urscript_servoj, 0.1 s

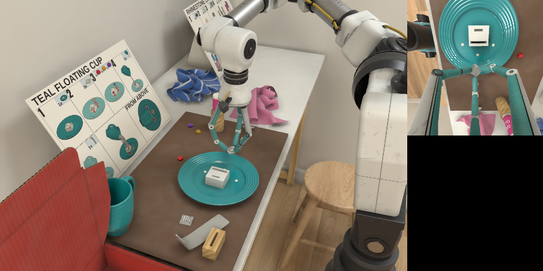R joints 122 41 -112 123 -78 77 -75, 395 -94 74, 0 -1 -100, 88 -47 0, 22, tips 0 -15 199, 17 9 199, -15 8 200. Torso joints 244. Base. Camera 106 698 689, 35 -74 -57, -90 -43 0
servoj([2.1243, 0.7197, -1.9467, 2.1501, -1.3596, 1.3416, -1.3096])
rq_move(224)
set_thumb([0.000, -0.015, 0.199])
set_index([0.017, 0.009, 0.199])
set_middle([-0.015, 0.008, 0.200])
set_torso([0.244])
set_base([0.000, 0.000, 0.0000])

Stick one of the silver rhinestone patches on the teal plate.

servoj([2.0647, 0.6147, -1.9427, 2.0954, -1.3944, 1.2939, -1.2651])
rq_move(245)
set_thumb([0.000, -0.011, 0.197])
set_index([0.009, 0.005, 0.197])
set_middle([-0.007, 0.004, 0.197])
set_base([0.000, 0.000, 0.0002])
